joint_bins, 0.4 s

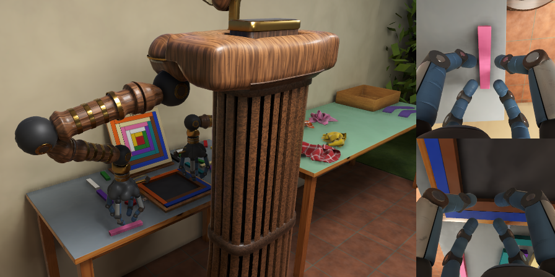R joints 58 52 -118 128 49 -95 124, 383 -108 863, -9 2 -100, 69 -72 -8, 48, tips 0 -34 179, 34 0 179, 0 33 179, -33 0 178. L joints 88 84 -145 142 39 -65 108, 274 354 863, 0 0 -100, -78 -63 0, 47, tips 0 34 179, 34 0 179, 0 -33 179, -34 0 179. Torso joints 453. Base. Camera -905 949 1715, 70 -62 -36, -66 -75 1

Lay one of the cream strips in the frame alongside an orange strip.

160 150 128 122 138 149 91 62 128 128 128 128 128 128 128 128 128 128 128 128 128 128 128 128 128 128 128 62 128 128 128 128 128 128 128 128 128 128 128 128 128 128 128 128
